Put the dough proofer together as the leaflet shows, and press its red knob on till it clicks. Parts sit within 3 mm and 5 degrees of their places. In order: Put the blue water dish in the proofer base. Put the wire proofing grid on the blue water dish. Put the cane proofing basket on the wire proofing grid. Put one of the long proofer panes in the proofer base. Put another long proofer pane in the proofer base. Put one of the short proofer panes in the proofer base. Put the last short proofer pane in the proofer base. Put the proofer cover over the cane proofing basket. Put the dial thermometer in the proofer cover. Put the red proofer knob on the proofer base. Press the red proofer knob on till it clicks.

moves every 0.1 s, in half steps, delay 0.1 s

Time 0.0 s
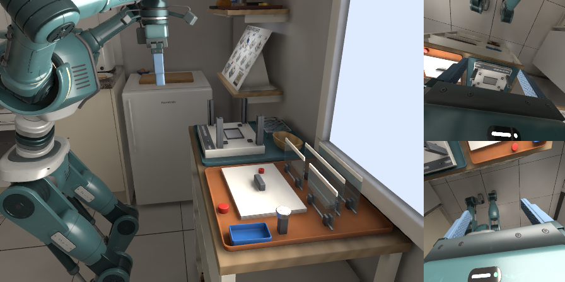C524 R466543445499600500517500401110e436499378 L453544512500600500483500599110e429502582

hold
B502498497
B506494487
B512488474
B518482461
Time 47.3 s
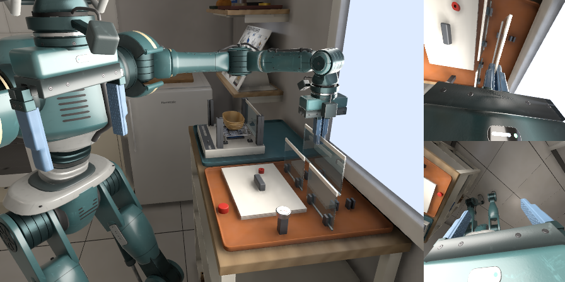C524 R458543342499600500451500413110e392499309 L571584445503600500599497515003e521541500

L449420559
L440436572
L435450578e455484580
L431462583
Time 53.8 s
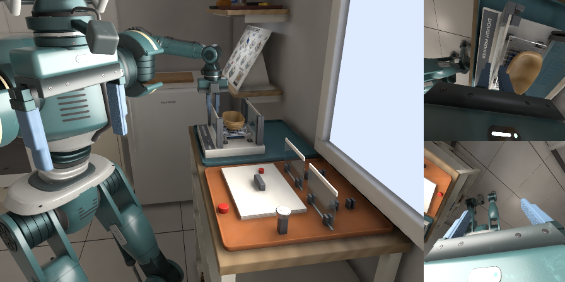C524 R458543342499600500451500413110e392499309 L500594533500600500599500515018e427530551

L500486500
L500470498
L503456492
L510450481
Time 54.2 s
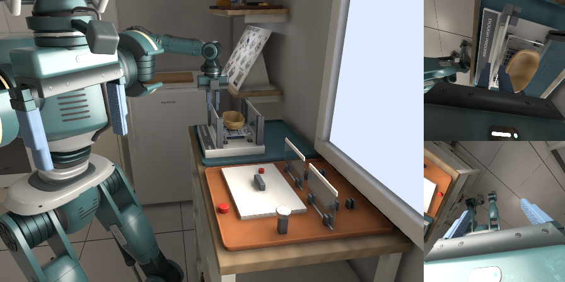C524 R458543342499600500451500413110e392499309 L500590533501600500599499515018e427529551

L528456453
L542466428500500500506e574502513
L552478411
L554486405
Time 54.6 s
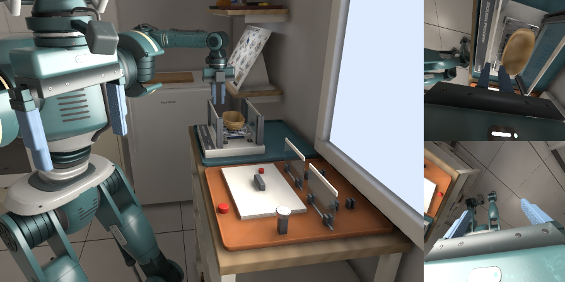C524 R458543342499600500451500413110e392499309 L506581522501600500599499515023e435528553

L553494403
L555496403
L556498405
L555500403
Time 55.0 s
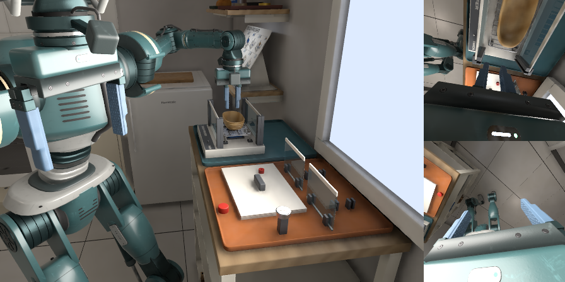C524 R458543342499600500451500413110e392499309 L517579501500600500599500515024e459529553

L553502403
L554504405500500498500
L555504403
L555504403e604530430
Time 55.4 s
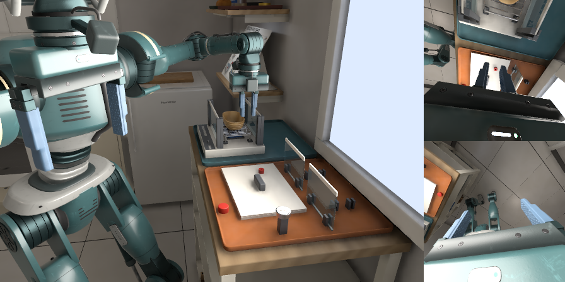C524 R458543342499600500451500413110e392499309 L528580481501600500599499515024e484535544

L555506403e594524425
L553506403e583520420
L553506403e576520413
L555506403e566518412
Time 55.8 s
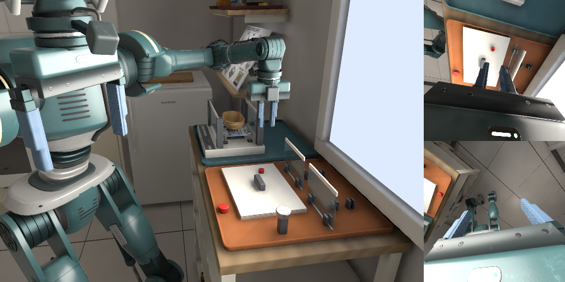C524 R458543342499600500451500413110e392499309 L540581460501600500599499515024e505541528

L556506405500502498500e558514408
L554506405e550506407
L555508403
L556508405
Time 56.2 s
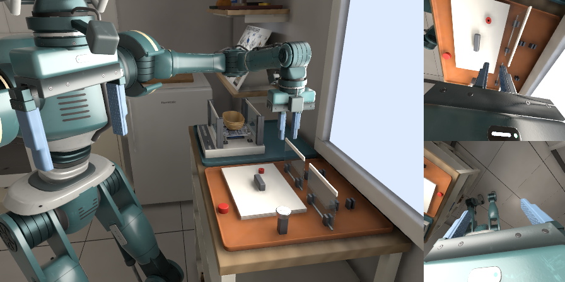C524 R458543342499600500451500413110e392499309 L551582440501600500599499514024e517543508

L556510405
L552510409498500496500
L545512424
L535512443
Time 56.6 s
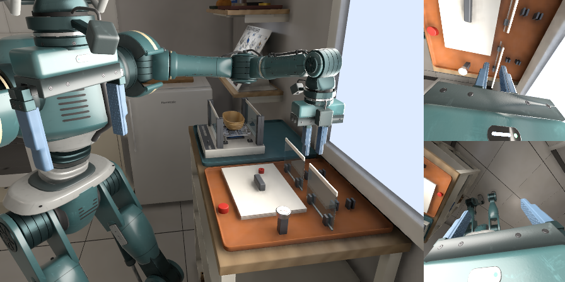C524 R458543342499600500451500413110e392499309 L562584420501600500599499514024e524544486

L523514466
L511514485
L504510498
hold
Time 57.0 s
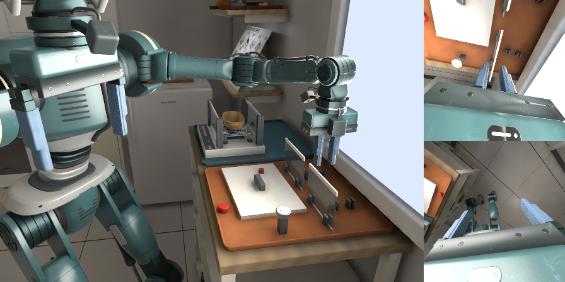C524 R458543342499600500451500413110e392499309 L566587414502600499599498514024e524544476

hold
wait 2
L500514500
L500528502502498498500
L500540504
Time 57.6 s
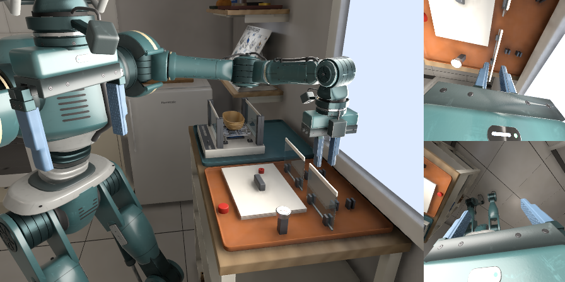C524 R458543342499600500451500413110e392499309 L566588414502600499599498514024e524545477

L502544502500500498500
L502546502
L502542502
L502530500
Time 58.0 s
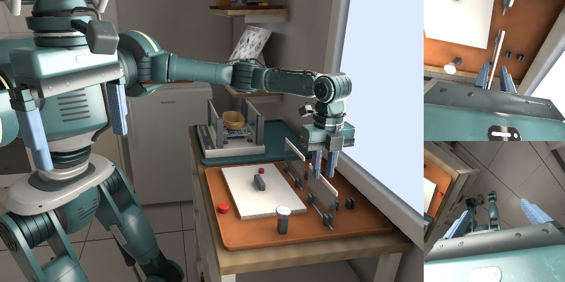C524 R458543342499600500451500413110e392499309 L566597414503600500599497515024e524549477

L500520500
L500510500
hold
hold
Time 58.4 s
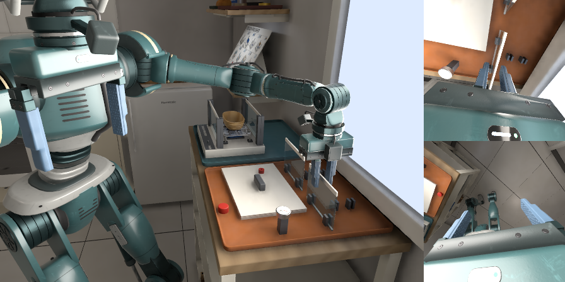C524 R458543342499600500451500413110e392499309 L566601414503600500599497515024e523551477

L500500500500500500476
hold
hold
hold
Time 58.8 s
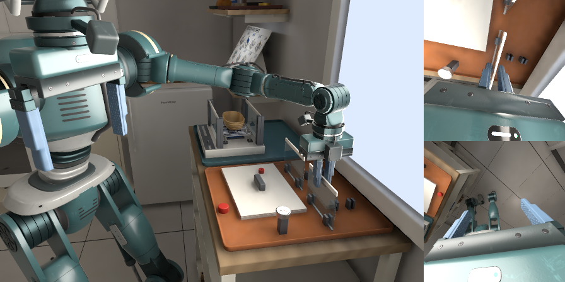C524 R458543342499600500451500413110e392499309 L566601414503600500599497515011e523551477

hold
hold
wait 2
L500484500
L498466500e504478502
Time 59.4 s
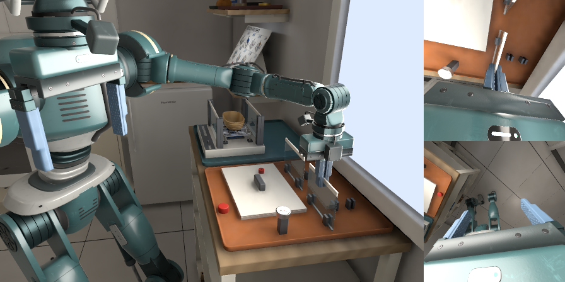C524 R458543342499600500451500413110e392499309 L566601414503600500599497515003e523551477

L498446500
L496432502
L495412507500502500500
L489400513500508500500
